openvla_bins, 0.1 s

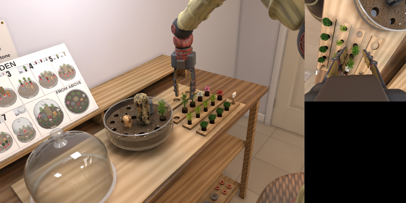R 139 -39 1072, 9 86 50, -93 -11 36, 52. Camera 644, -9 -86 -51

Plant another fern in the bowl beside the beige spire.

128 133 131 128 128 128 100
